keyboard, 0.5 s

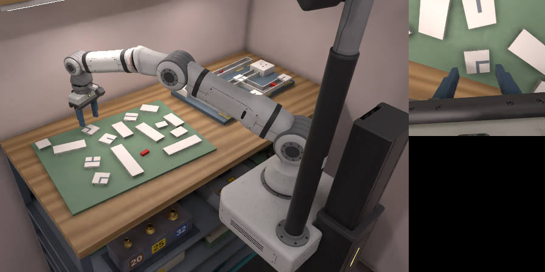R -399 796 1120, 1 100 0, -47 0 -88, 60. Base. Camera 1744, 2 61 79, 100 -4 0

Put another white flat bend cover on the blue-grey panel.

> f37
